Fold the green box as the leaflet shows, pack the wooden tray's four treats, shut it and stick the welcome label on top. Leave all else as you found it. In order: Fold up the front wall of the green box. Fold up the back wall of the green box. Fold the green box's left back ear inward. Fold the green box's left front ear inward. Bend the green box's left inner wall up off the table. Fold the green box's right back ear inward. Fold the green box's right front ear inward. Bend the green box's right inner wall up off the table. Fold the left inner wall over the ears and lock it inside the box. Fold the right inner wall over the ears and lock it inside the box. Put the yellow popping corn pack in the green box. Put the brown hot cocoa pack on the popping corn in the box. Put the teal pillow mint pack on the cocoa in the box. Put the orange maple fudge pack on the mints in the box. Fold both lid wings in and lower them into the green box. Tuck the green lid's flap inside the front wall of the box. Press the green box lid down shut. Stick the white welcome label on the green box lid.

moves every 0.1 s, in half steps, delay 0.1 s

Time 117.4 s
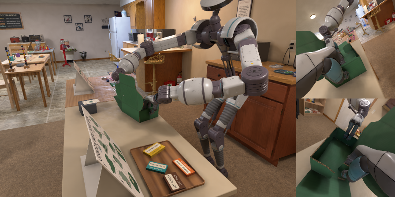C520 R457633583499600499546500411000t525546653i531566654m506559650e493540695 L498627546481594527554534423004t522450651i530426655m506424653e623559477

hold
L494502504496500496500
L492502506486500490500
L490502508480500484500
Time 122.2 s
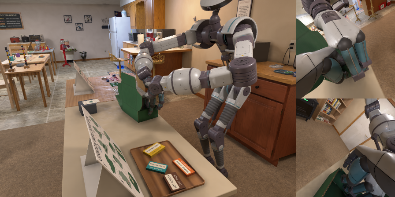C520 R508621552491596472570486430028t522531654i530580654m506580654e493540690 L496628547499600501558501418003t522451652i530428654m506426652e607547477

Rt499507499
Rt499508499
R498488500t499509499
R494462504t499509499
R494448502t499509499e492468510
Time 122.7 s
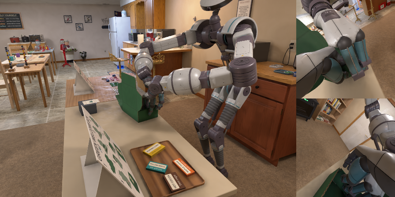C520 R507618552491596472570486430025t522534654i530580654m506580654e493539691 L496628547499600501558501418003t522451652i530428654m506426652e607547477

R502458494t499508498 L502514500498500498500
R508482490t500499500
R508498488t501496500 Lt503475489i500514495m500504498
R504506492t501495501
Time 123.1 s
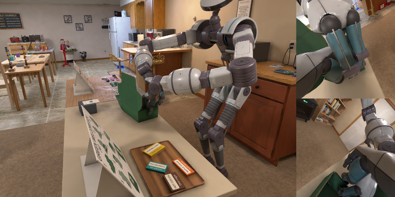C520 R509613551491596472570486430021t521539653i530580654m506580654e492535690 L496628547499600500558501419003t522451651i530428654m506425652e607547477

R500514496
R498516500
R498518500
R498518500
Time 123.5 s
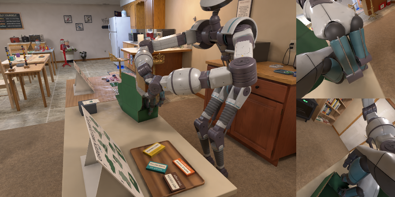C520 R509615550491596472570486430024t522536653i530580654m506580654e492537689 L496628547499600500558501419003t522451651i530428654m506425652e607547477

R498518500
R498516498
R500516498
hold
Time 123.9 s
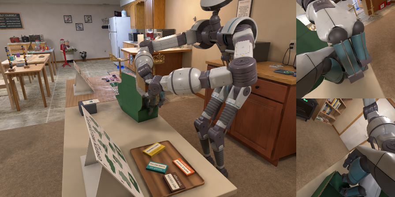C520 R509616551491596472570487430024t521536653i530580654m506580654e492538689 L496628547499600500558501419004t522451651i530428654m506425652e607547477

hold
hold
R498522498
R498528498
R498528498t502500500
